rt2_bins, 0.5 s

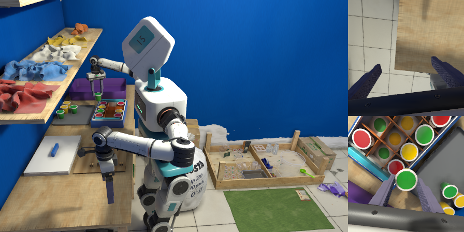R 288 -698 143, 1 -1 -100, 96 27 0, 55. L 379 350 162, 0 0 -100, 0 -100 0, 128. Base. Camera 462 1201 956, -35 -81 -47, -93 37 5

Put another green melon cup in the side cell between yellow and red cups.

0 51 184 128 128 127 167 150 128 128 128 128 128 128 0 128 128 128
